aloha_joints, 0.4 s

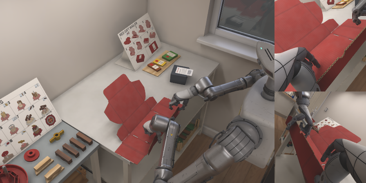R joints 16 56 -47 127 31 -34 21, 521 -160 54, 23 25 -94, 63 70 34, 24, tips 15 23 122, 17 79 123, 7 47 80, -11 43 72. L joints 25 31 -49 121 24 -80 52, 520 64 23, -16 -14 -98, -94 31 11, 52, tips 11 -3 134, 16 -95 136, 7 -47 81, -11 -43 71. Torso joints 764. Base. Camera -30 1006 1257, 45 -62 -64, -81 -59 1
[0.436, 0.541, -0.853, 2.108, 0.421, -1.399, 0.909, 0.50, 0.011, -0.003, 0.134, 0.016, -0.095, 0.136, 0.007, -0.047, 0.081, -0.011, -0.043, 0.071, 0.271, 0.982, -0.817, 2.209, 0.534, -0.590, 0.361, 0.23, 0.015, 0.023, 0.122, 0.017, 0.079, 0.123, 0.007, 0.047, 0.080, -0.011, 0.043, 0.072, 0.764, 0.000, 0.000, 0.000]

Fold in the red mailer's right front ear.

[0.436, 0.538, -0.859, 2.083, 0.440, -1.400, 0.903, 0.53, 0.011, -0.003, 0.134, 0.016, -0.101, 0.135, 0.006, -0.047, 0.080, -0.011, -0.043, 0.071, 0.707, 1.036, -1.136, 2.050, 1.056, -0.471, 0.016, 0.23, 0.015, 0.023, 0.122, 0.017, 0.078, 0.123, 0.007, 0.047, 0.081, -0.011, 0.043, 0.072, 0.762, 0.000, 0.000, 0.000]
